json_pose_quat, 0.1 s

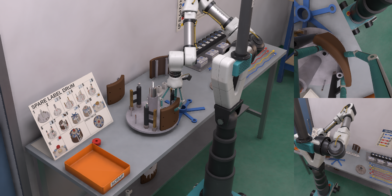R 259 102 150, -2 0 -100, -51 86 2, 64, tips 0 -52 199, 6 4 199, -48 28 199. Base. Camera -796 1623 1463, 52 -64 -56, -77 -63 1
{"arm": {"position": [0.259, 0.102, 0.150], "rotation": [0.011, 0.265, -0.964, -0.005], "gripper": 0.064, "thumb": [0.000, -0.052, 0.199], "index": [0.006, 0.004, 0.199], "middle": [-0.048, 0.028, 0.199]}, "base": [0.000, 0.000, 0.000]}

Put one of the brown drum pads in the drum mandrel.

{"arm": {"position": [0.259, 0.101, 0.149], "gripper": 0.060, "thumb": [0.000, -0.064, 0.199], "index": [0.011, 0.007, 0.199], "middle": [-0.058, 0.034, 0.199]}}
